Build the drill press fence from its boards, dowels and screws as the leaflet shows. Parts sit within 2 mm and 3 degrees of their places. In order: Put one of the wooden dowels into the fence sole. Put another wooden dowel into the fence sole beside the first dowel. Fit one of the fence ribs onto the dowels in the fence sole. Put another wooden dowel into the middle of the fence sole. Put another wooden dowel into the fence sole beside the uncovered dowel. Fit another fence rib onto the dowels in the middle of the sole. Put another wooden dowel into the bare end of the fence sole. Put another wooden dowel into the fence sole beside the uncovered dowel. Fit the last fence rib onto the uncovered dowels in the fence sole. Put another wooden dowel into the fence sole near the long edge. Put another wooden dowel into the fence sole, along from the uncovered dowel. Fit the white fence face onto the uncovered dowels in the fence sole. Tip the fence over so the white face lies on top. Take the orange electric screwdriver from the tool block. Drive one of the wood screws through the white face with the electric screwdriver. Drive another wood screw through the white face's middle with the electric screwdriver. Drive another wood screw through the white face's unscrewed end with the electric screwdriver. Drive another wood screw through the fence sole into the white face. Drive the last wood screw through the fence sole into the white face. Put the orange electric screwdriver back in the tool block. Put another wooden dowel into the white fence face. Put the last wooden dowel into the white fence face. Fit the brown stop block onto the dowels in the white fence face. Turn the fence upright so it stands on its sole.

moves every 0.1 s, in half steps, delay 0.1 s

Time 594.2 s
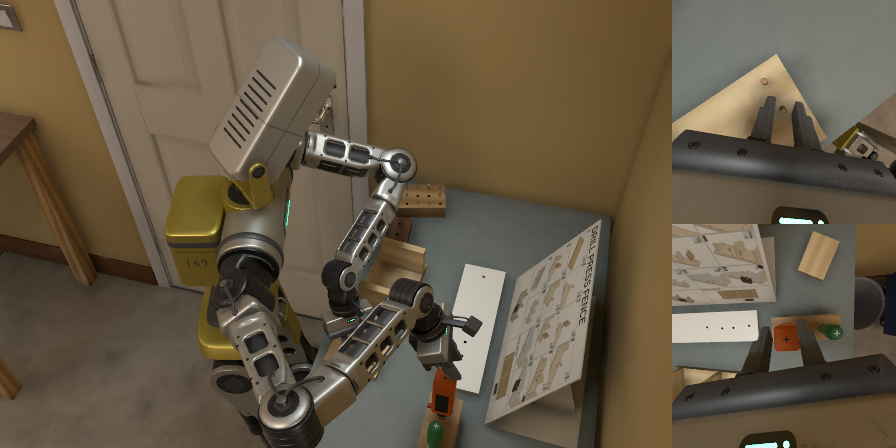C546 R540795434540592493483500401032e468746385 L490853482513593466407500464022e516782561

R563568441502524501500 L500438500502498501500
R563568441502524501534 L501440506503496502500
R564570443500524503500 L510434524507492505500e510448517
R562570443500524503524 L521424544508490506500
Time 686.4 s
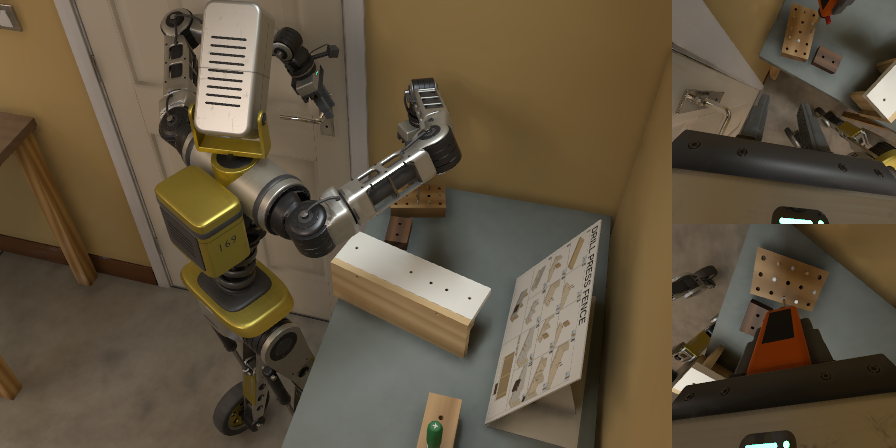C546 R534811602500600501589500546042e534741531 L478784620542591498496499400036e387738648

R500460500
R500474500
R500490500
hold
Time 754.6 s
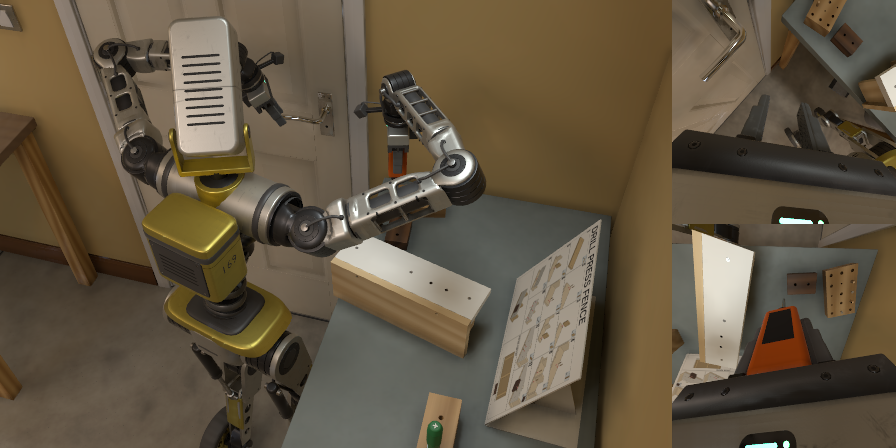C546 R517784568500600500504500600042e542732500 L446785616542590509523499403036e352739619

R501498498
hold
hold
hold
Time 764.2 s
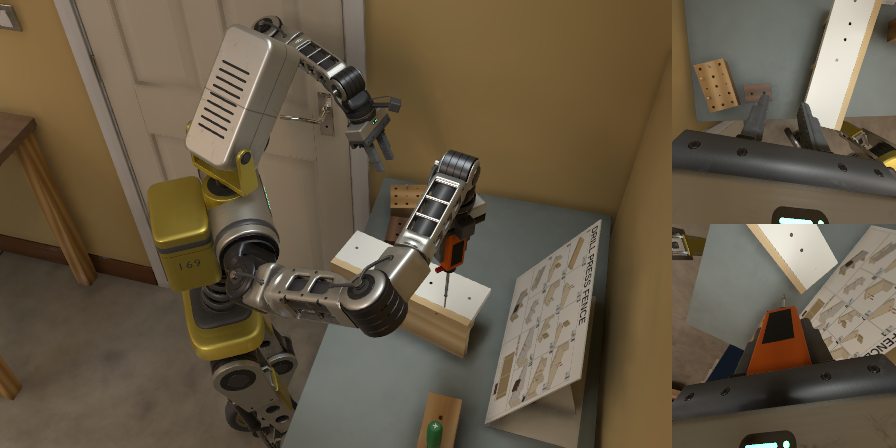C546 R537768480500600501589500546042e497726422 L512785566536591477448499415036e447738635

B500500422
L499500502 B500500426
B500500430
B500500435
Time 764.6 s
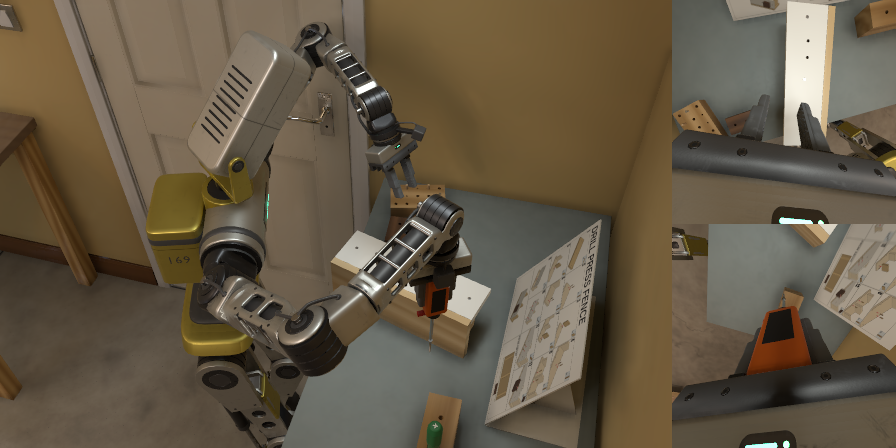C546 R526768454500600501597500524042e474726406 L522785543529591469429499429036e475738625

B500500441
B500500447
L499500502 B500500453
R502498501 B500500459
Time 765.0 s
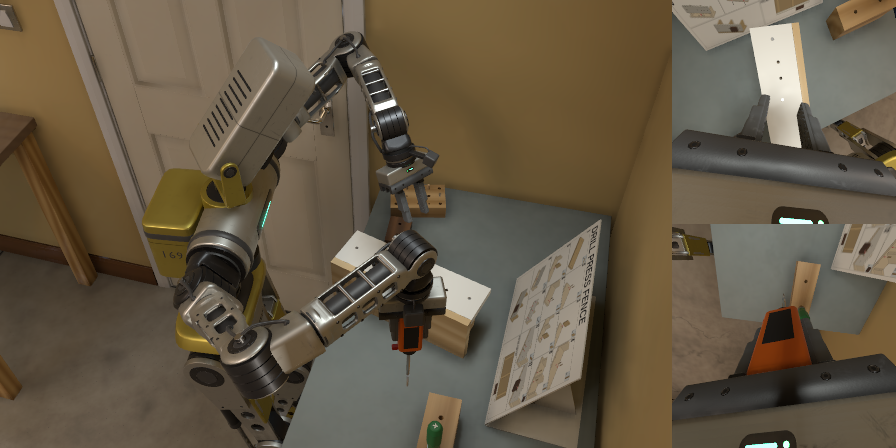C546 R514768435500600501600500506042e454726398 L526785524523591465418499443036e494738613

B500500467
B500500475
R500496503500498500500 L500500503 B500500483
B500500491
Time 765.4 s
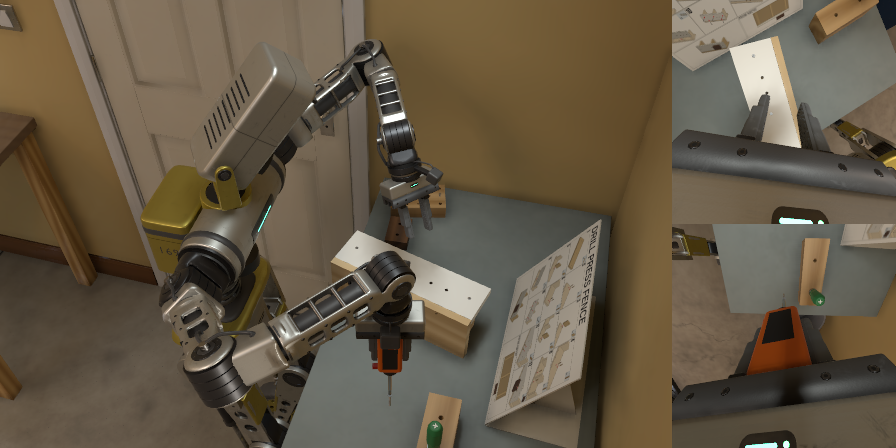C546 R506768426500600501600500495042e442726395 L526785513520591462412499452036e504738605

R500498503
hold
hold
hold
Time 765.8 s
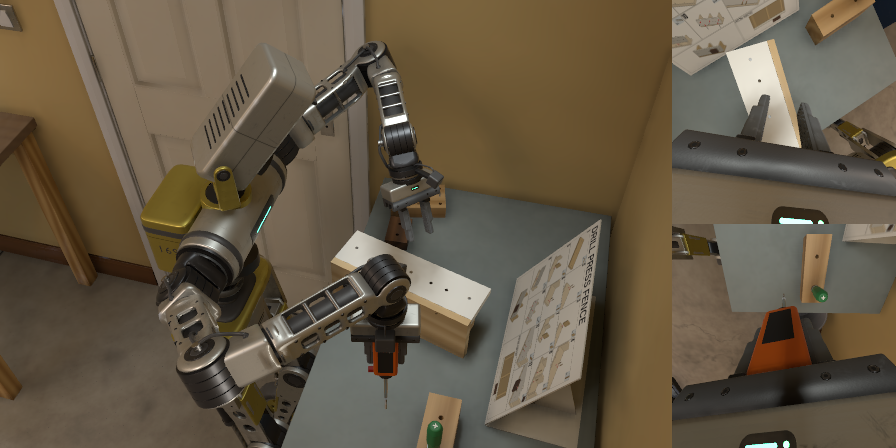C546 R504768425500600501600500495042e440726395 L526785512519591462411499454036e505739604

L499510516503498507500
L496524534508496513500
L494538554512492521500
L494548569516490526500
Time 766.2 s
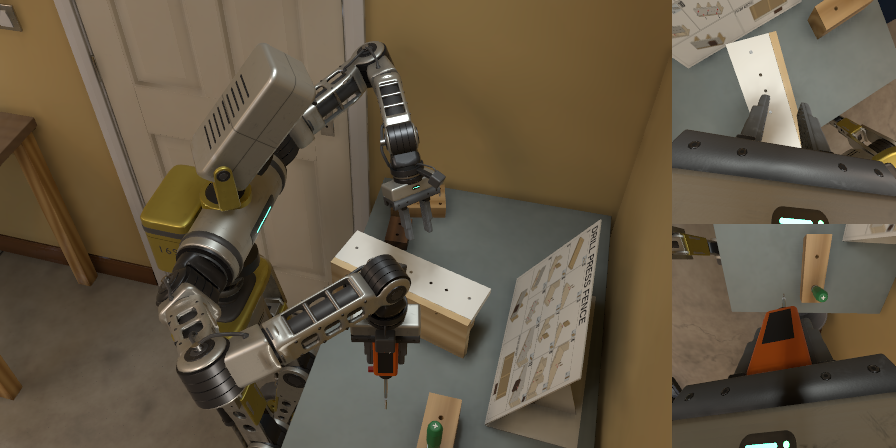C546 R504768425500600501600500495042e440726395 L526788517514593466413495452036e504741607

L493550573517490529500
L492550575515490530488
L492550575515490530500
L492550575517490529485
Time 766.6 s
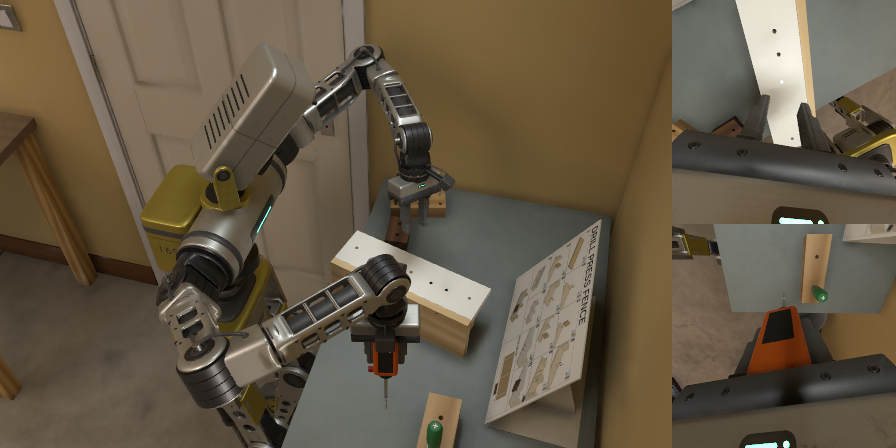C546 R504768425500600501600500495042e440726395 L524799532495597477419483444024e501747613

L492550575518490530500
L492550575518490530488e489512512
L491552572517492529500
L490550571517490529500
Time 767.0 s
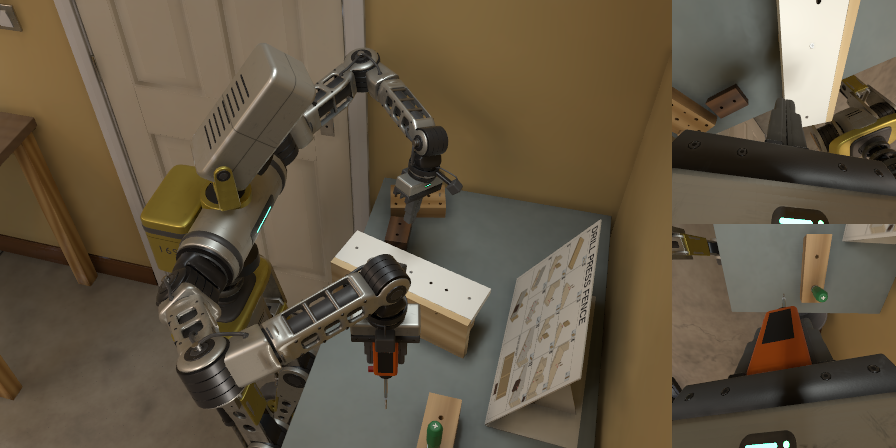C546 R504768425500600501600500495042e440726395 L522809546477597487427474437000e499750616

L486552569517490529500
L482554561517490529500
L473554532517490529500
L463548501518492527500
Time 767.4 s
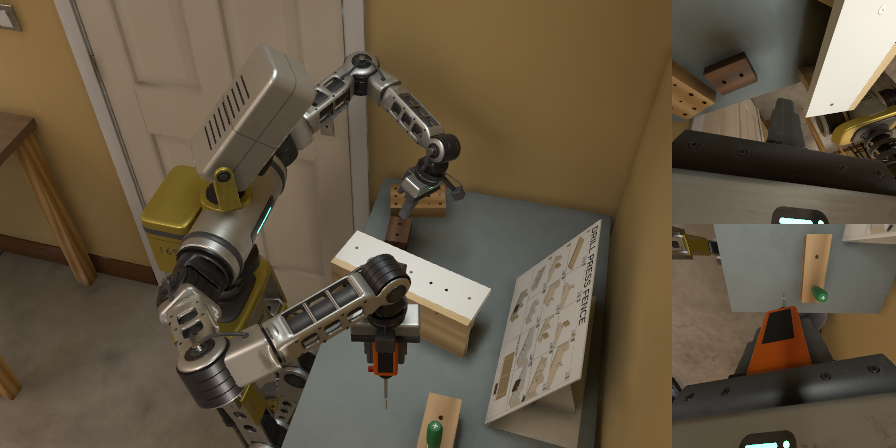C546 R504768425500600501600500495042e440727395 L520820561458591496438468428000e498754617

L465532480516494523500
L472518473510494517500
L484508481
hold
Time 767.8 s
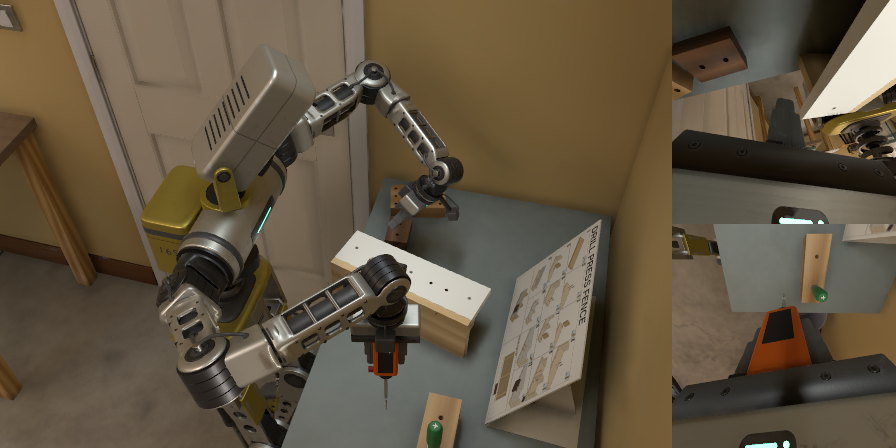C546 R504768425500600501600500495042e440727395 L513827558443582502448466422000e504757611

L500500497500500500500
hold
hold
R506510519
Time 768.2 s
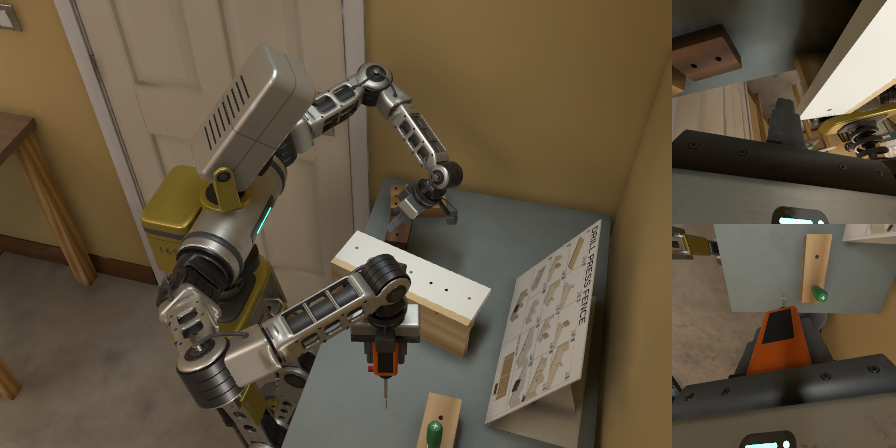C546 R504768425500600501600500495042e440727395 L512828557442581502449466421000e504757610

R513524541
R520538565
R526548582e549494527
R529554591e558494536
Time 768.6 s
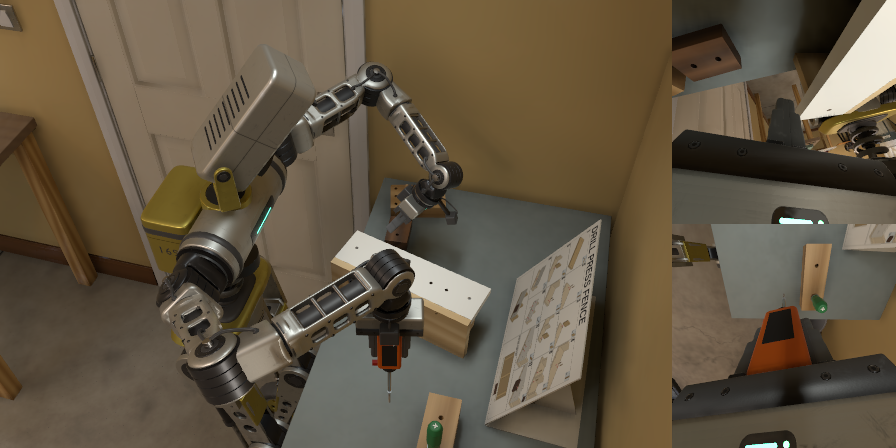C546 R507773433500600501600500495042e445727397 L512828557442581502449466421000e504757611

R529556591e562498541
R527556590e562504544
R524556588e562508548
R514562588e556512546
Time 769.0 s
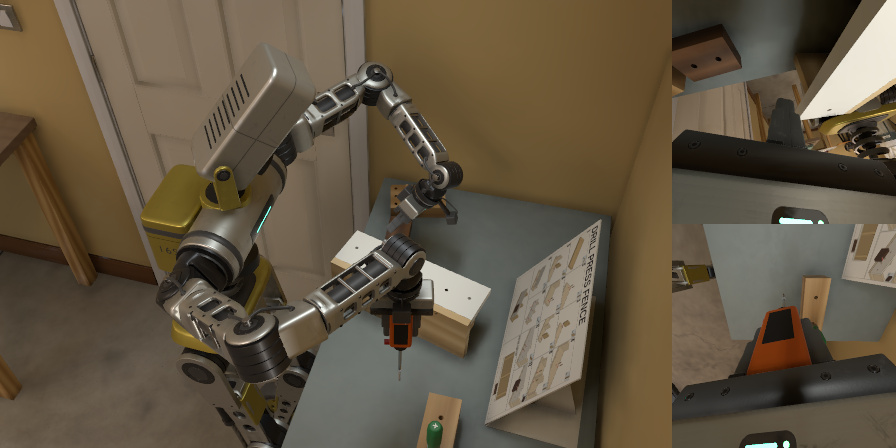C546 R513785452500600500600500495042e458726406 L512828557442581502449466421000e504757610

R503566583e548516543
R485566567503496500500e535520530
R470562550508490503500e522522510 L500498500
R470544533514482505500 L500498500
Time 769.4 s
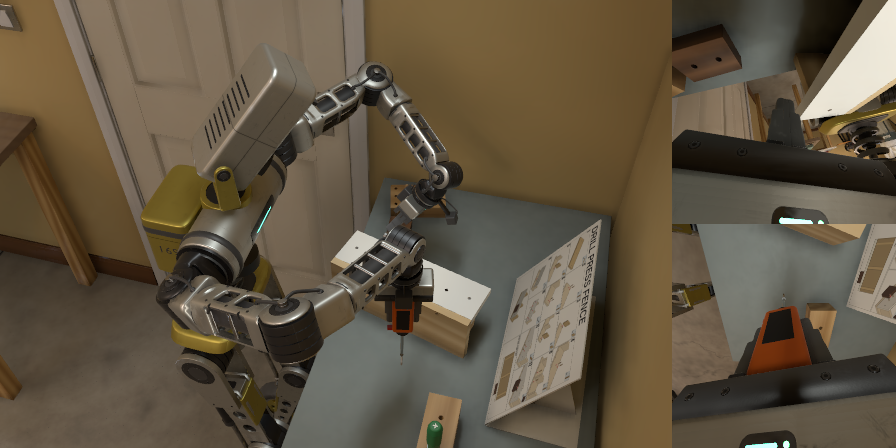C546 R514799470500600501600500496042e468730415 L512828558442581502449466421000e504757610

R473528521520474507500
R475520514524472507500
R475518512526472508500
R476518510527472507500
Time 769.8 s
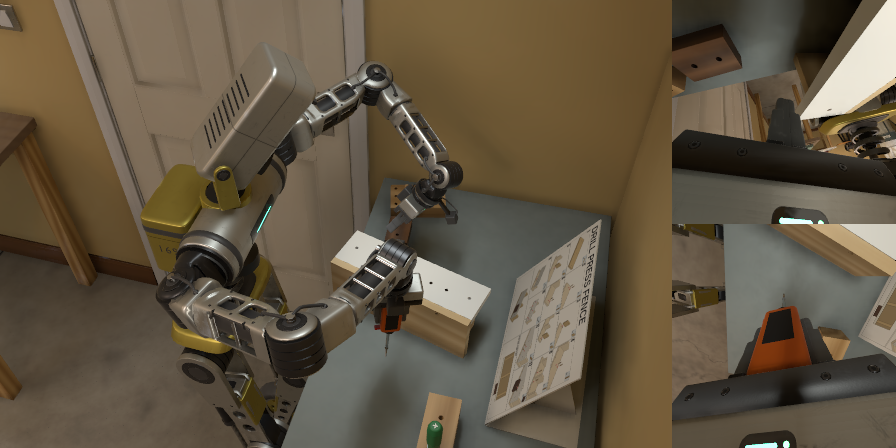C546 R507808475493598516599505515042e469739409 L512828557442581502449466421000e504756610

R474516509527474507500
R473516508528476505500
R471514507529476503500
R469514505530478502500
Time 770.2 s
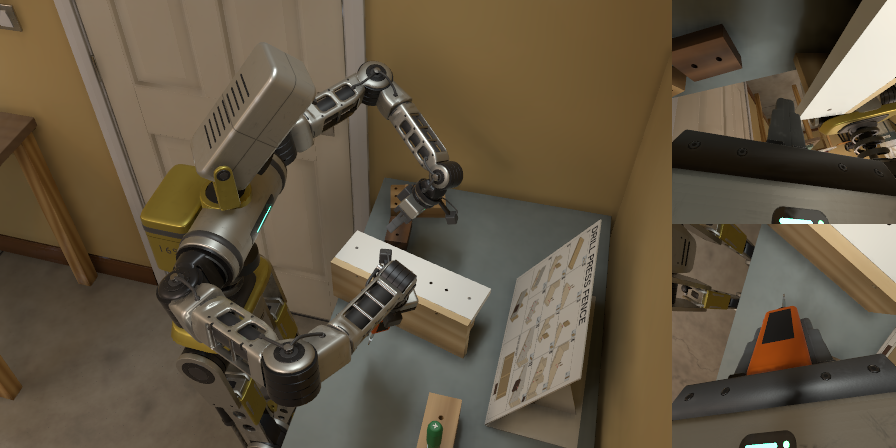C546 R501812477484593534594503535042e465748402 L512828558442581502449466421000e504756610

R469512505532480503500
R471512504534482504500
R469512503535484502500
R467512502536486501500
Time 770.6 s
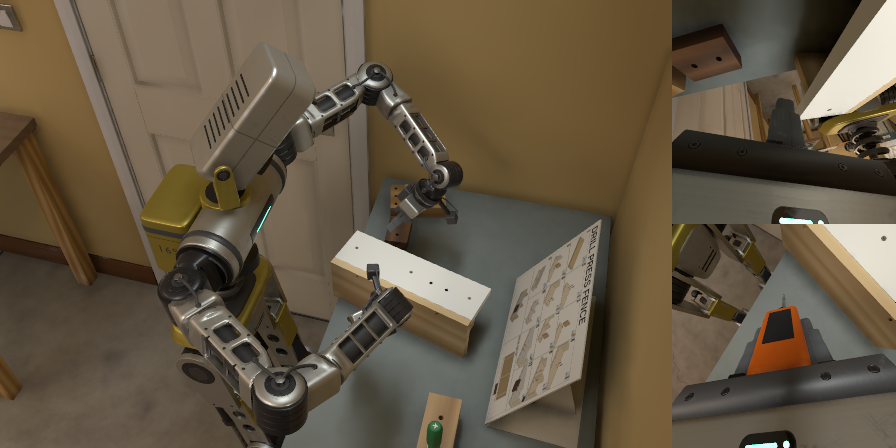C546 R496814478477584550588496547042e461756398 L512828558442581502449466421000e504756610

R467510502537488499500
R468510500537490499500
R467510499537492499500
R467508499538496498500e455538481
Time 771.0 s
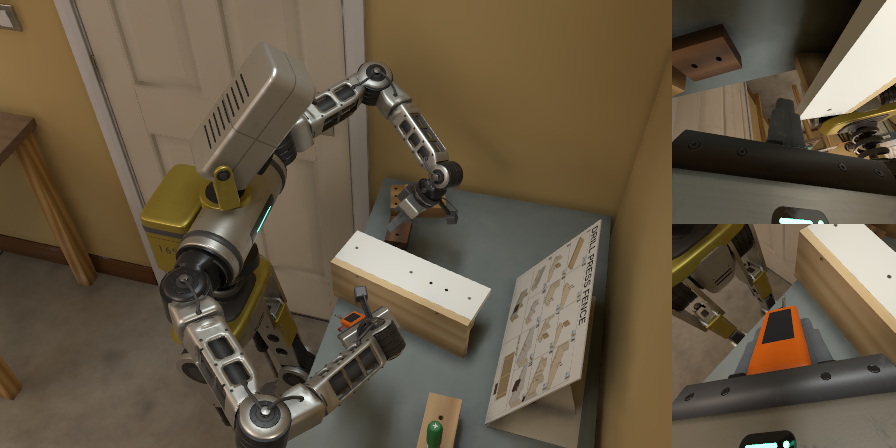C546 R489817478472567568584482552042e453767392 L512828558442581502449466421000e504756610

R468508497538498498500e452534481
R466508496537502496500
R466508496537504496500
R466508496537508496500
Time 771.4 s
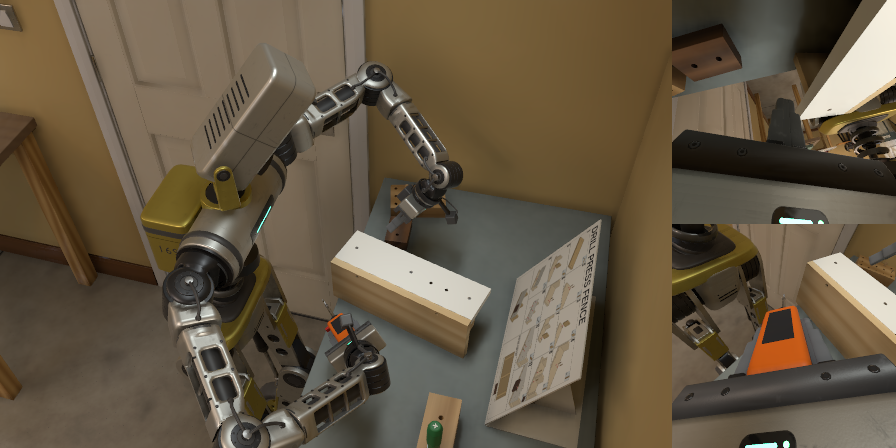C546 R482819478473546584582466545042e442775388 L512828558442581502449466421000e504757610

R469510495537512496500
R466510496535516495500
R465512495532518496500
R466512493529522496500
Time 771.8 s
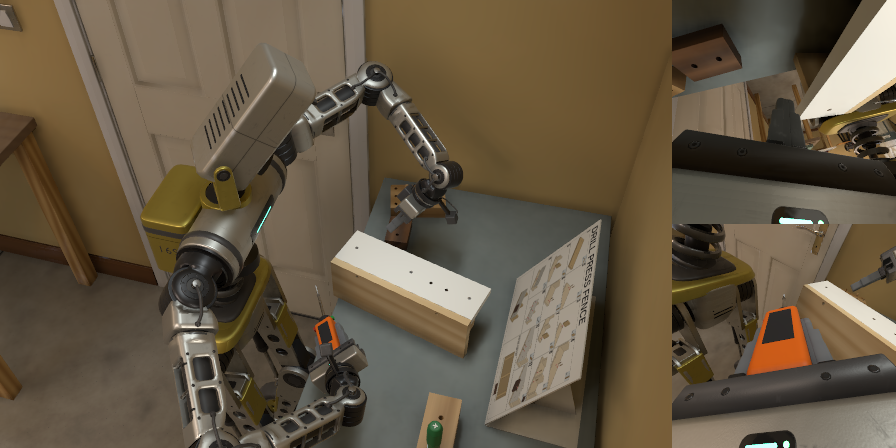C546 R475821477482523596584453527042e430782386 L512828558442581502449466421000e504757610

R467512494529524496500
R467514494525528496500
R467516494521530498500
R473514496513526499500
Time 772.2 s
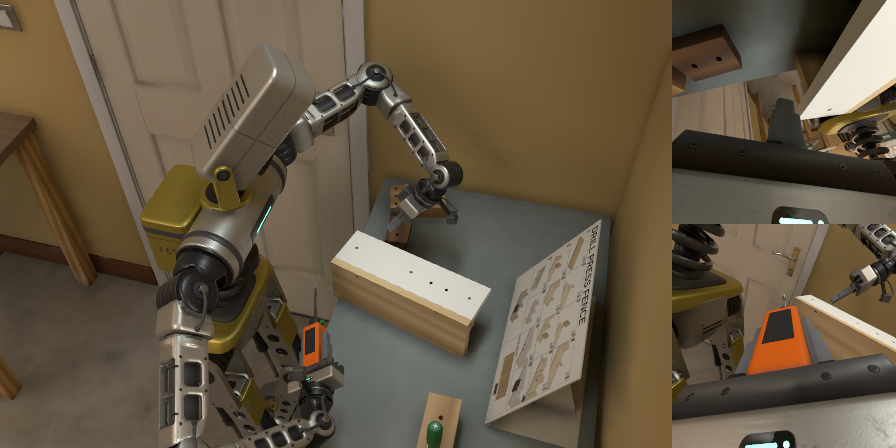C546 R468824476500502600585448501042e417785386 L512828558442581502449466421000e504757610

R481510499508518499500
R487508498506514499500
R487508498506514499500e463512508
R486508500504516501500e445522515
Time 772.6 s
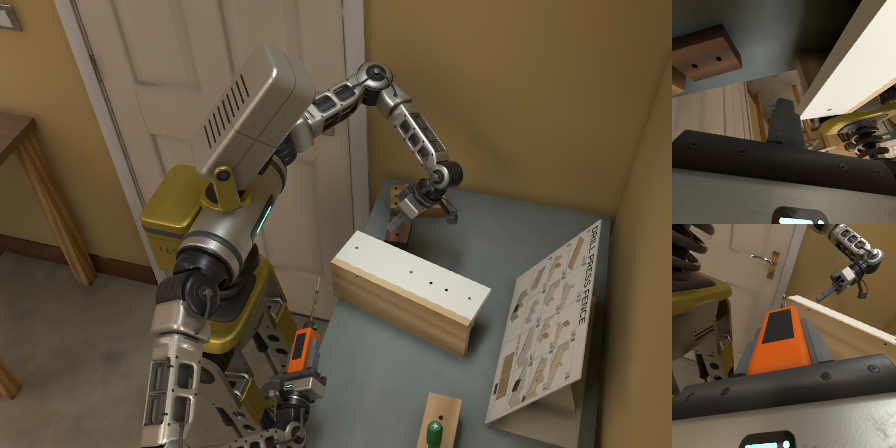C546 R463827475516495599584448483042e410785386 L512828558442581502449466421000e504757610

R487510505503518502500e439526521
R490510508503520502500e441526525
R490510510502520501500e438526530
R500510514499524502500e438526533
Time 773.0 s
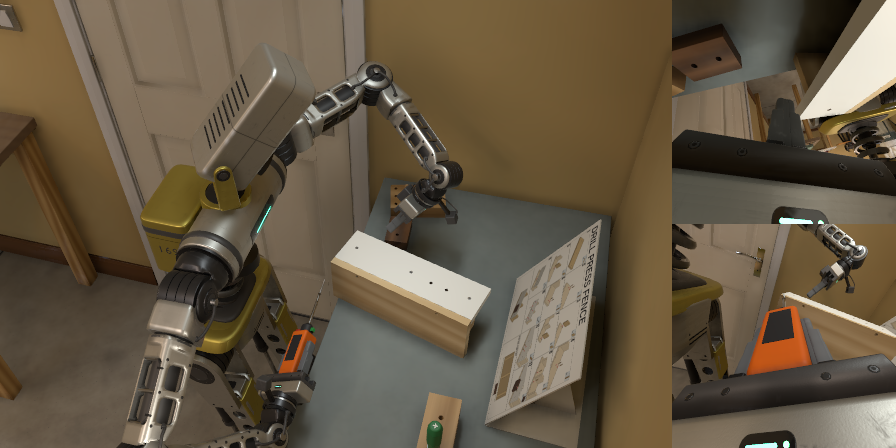C546 R461829476531492595581449470042e394791392 L512828558442581502449466421000e504757610

R516506526495530504500e442528538
R525504530494530505500e451530539
R523500526494526505500e462524534
R516500516495518504500e476516524
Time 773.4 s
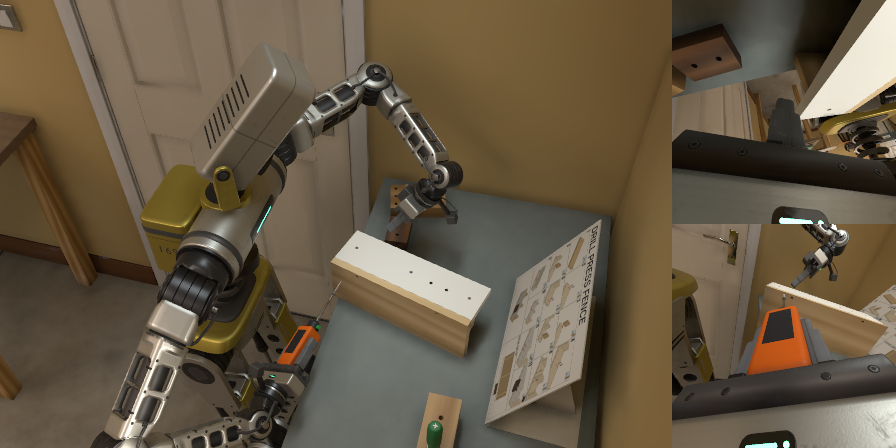C546 R463831480548496588575450457042e385796398 L512828558442581502449466421000e504757610

R507500507e488506511
Re498502503
hold
R500498500500500500500
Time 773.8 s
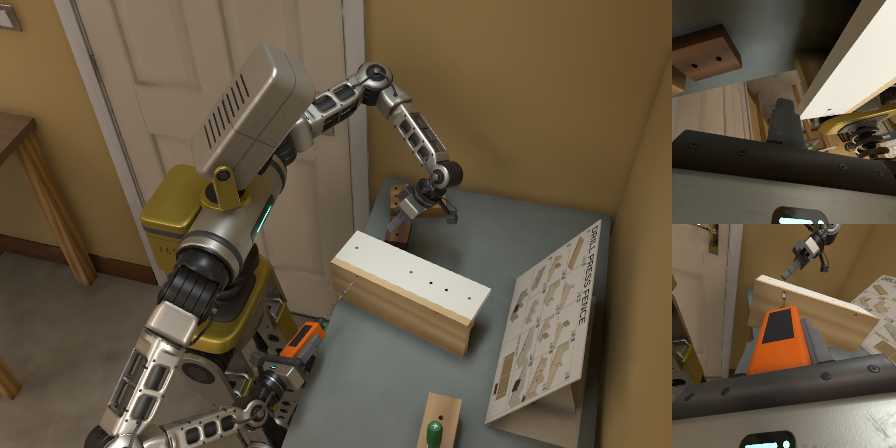C546 R465831482555499584572450452042e382798401 L512828557442581502449466421000e504757610

hold
hold
R506498512e501514508 L494504491
R514496522e504524515 L488510482
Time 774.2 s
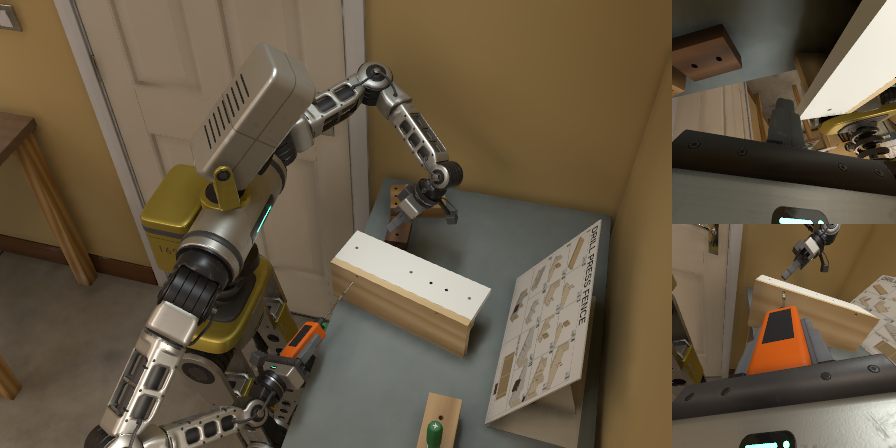C546 R465831483555500584572450453042e382798401 L512828557442581502449466421000e504757610

R513496519e502522514 L484514477
R509498511e499514512 L486512478
R507500507e500512510 L487508484
R506500509e500512510 L491502489
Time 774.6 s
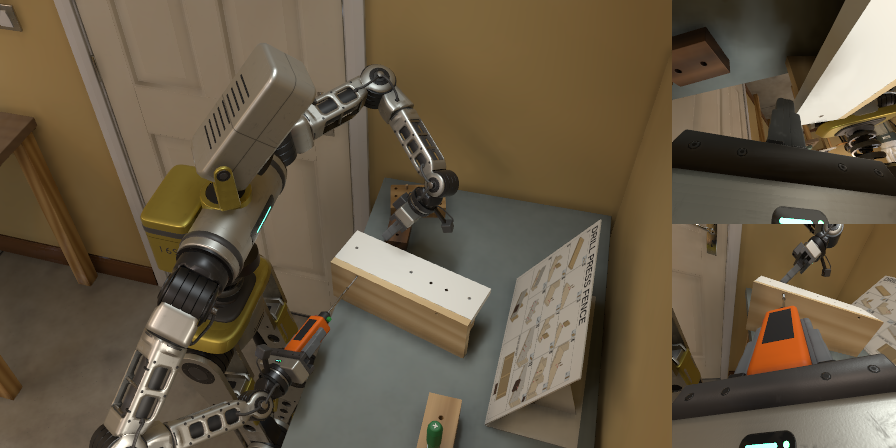C546 R468831486555499584572450452042e382802404 L509830553442581502449466421000e506757608

R506500512e500514510 L495500494
R508500513e502514511
R508500513e504514512
R508500513e504514512
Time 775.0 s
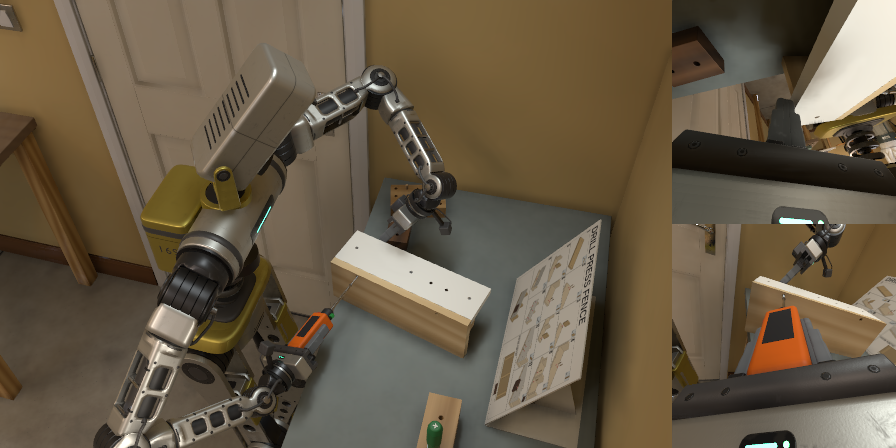C546 R470831489555499584572450452042e383805406 L508830552442581502449466421000e507757608

R508500513e505516511
R508498513e503514509 L501500498
R508498513e504512512 L497500493
R510498514500500500500e504512512 L492500487
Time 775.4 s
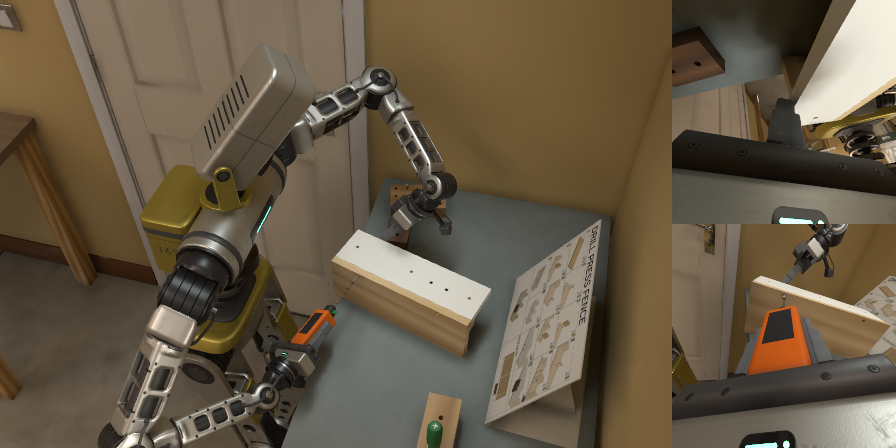C546 R471831491554500584573450453042e383808408 L508830552442581503449466421000e507758608

R511498515e506516512 L484500477
R512498521 L481500472
L479500471
R511494522
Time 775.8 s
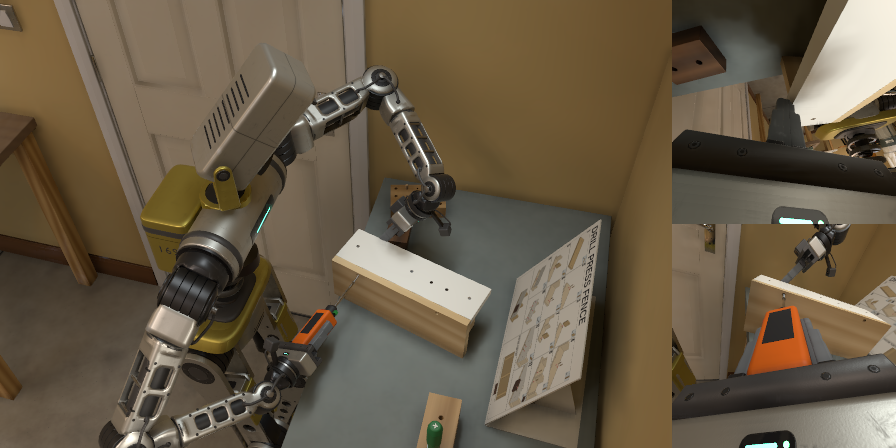C546 R471832491554500584573450453042e383809409 L508830551444582506447470420000e508757606

R514494522
hold
R514496522
hold
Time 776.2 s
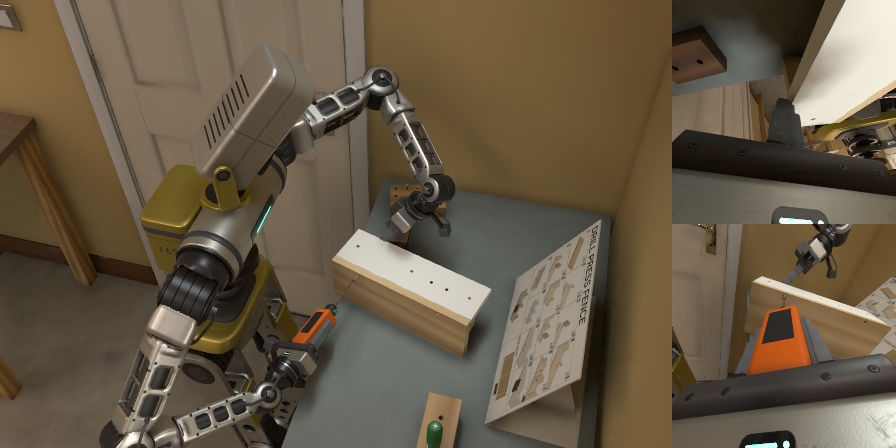C546 R471831491553499585573450453042e383809409 L508830551444583507447470420000e508757606

R514498522
hold
hold
hold
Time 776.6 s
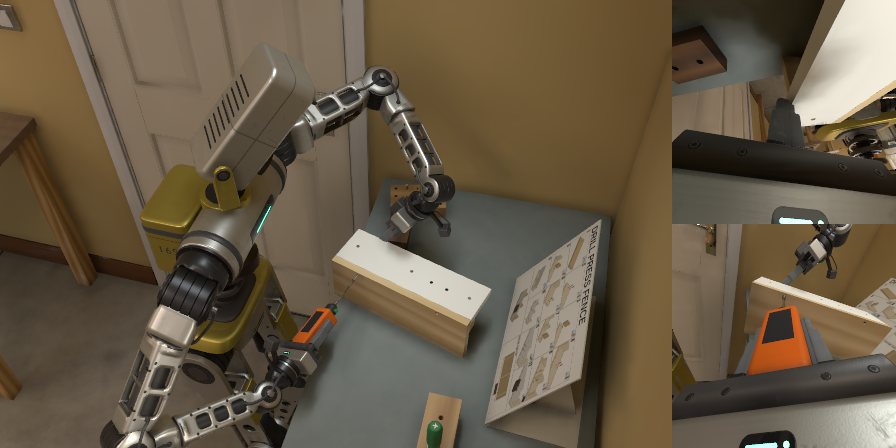C546 R472831492553499584573449453042e383810410 L508830551444583507447470420000e508757606

R512498521
hold
R513498519
R513498519
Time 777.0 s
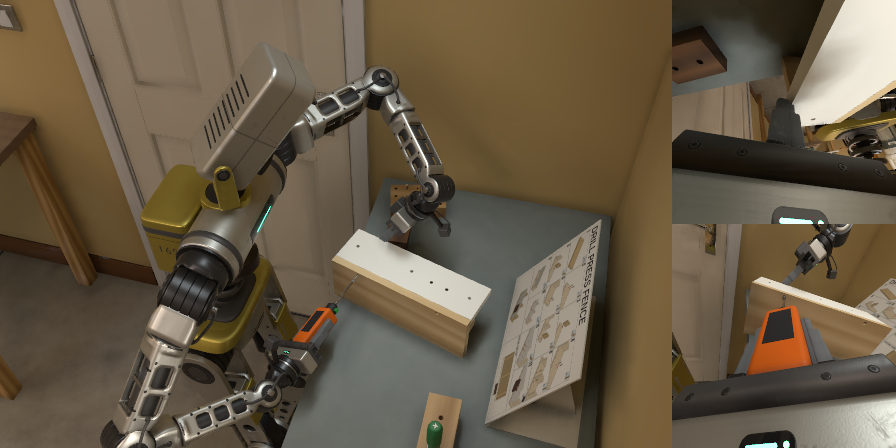C546 R472831492554499584572449453042e383810410 L508830551444583507447470421000e508757606

R513498519
hold
hold
R513498519
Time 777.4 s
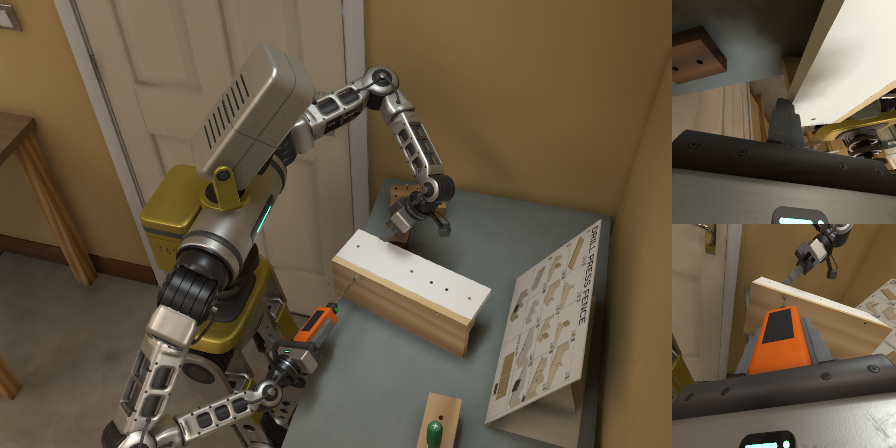C546 R472831492553499584572449453042e384810410 L508830551444583507447470421000e508757606

hold
hold
hold
R512498521
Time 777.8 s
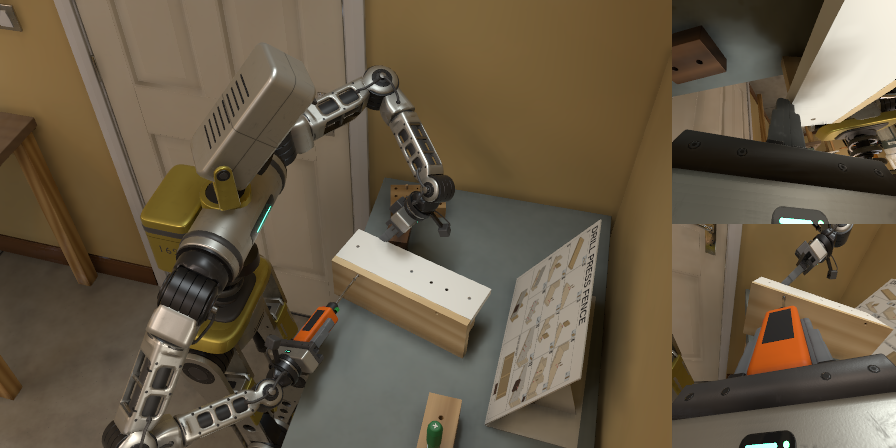C546 R472831493553499585572449453042e384810410 L508830551444583506447470421000e508757606

hold
hold
hold
hold
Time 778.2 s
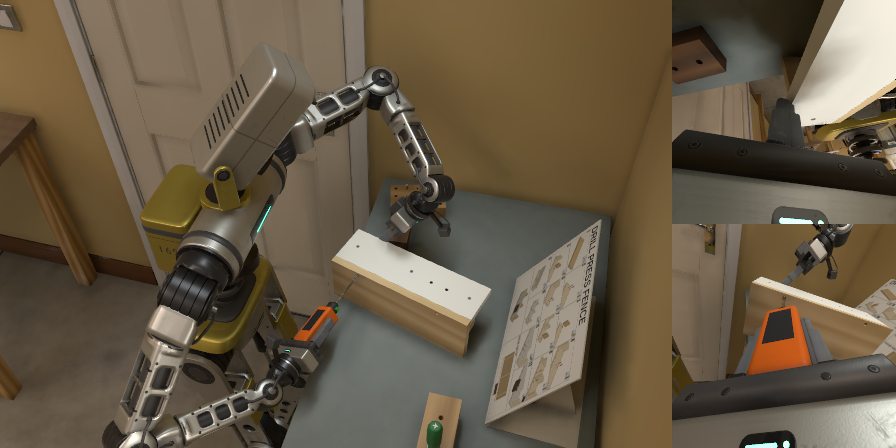C546 R472831493554499584572449453042e384811410 L508830551444583506447470421000e508757606

R512498518
R512498518
R512498518
R512498518
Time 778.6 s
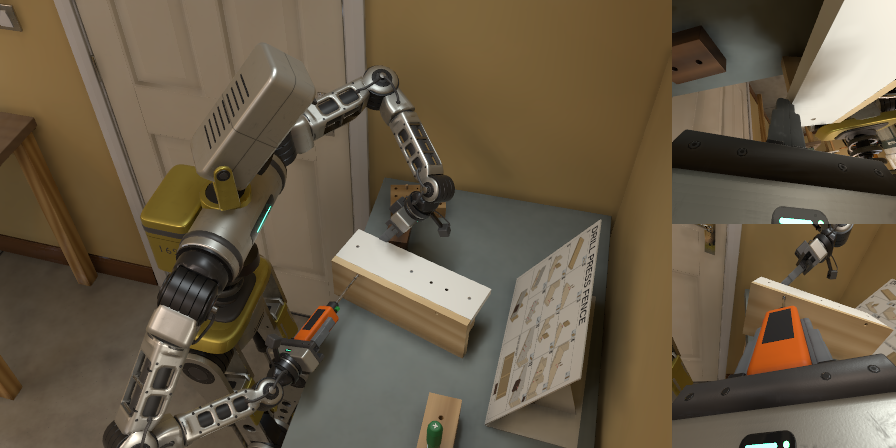C546 R472831493554499584572449453042e384811410 L508830551444583506447470421000e508757606

R512498518
R512498518
R512498518
R512498518
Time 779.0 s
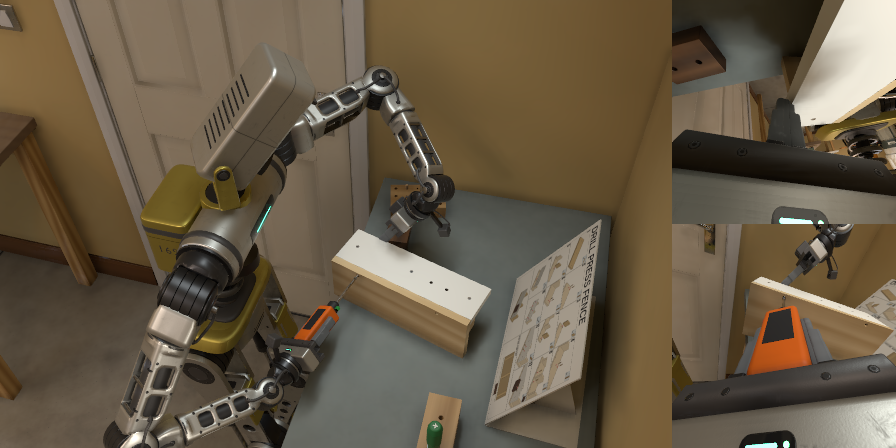C546 R473831493554499584572449453042e385811410 L508830551444583506447470421000e508757606

R512498518
R512498518
R512498518
R512498518
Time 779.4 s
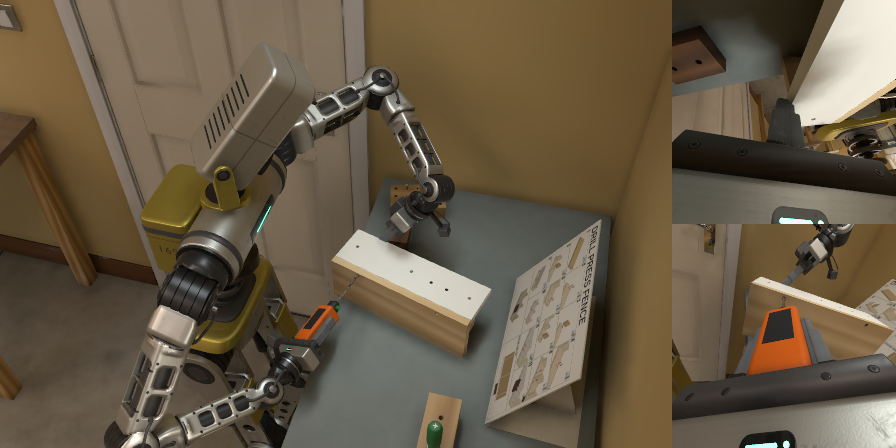C546 R473831494554499584572449454042e385811410 L508830551444583506447470421000e508757606

R512498518
R512498518
hold
R512498518
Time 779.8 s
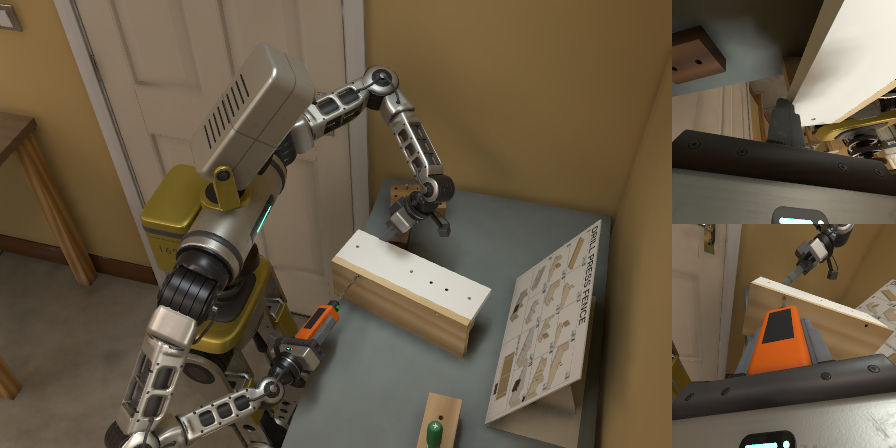C546 R473831494554499584572448454042e385811410 L508830551444583506447470421000e508757606

hold
R512498518
hold
hold
